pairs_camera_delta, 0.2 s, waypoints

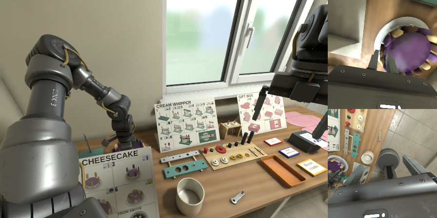R 306 37 332, 0 88 47, 77 30 -57, 110. L -175 240 647, -1 88 47, -28 -46 84, 22. Base. Camera 1357, 0 -88 -48

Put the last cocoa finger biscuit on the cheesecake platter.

R: position x=+0 y=+0 z=-1 rotation rx=+0.1 ry=+0.0 rz=+0.0 | L: position x=-31 y=-22 z=-11 | base forward=+0 left=+0 turn_left=+0.0
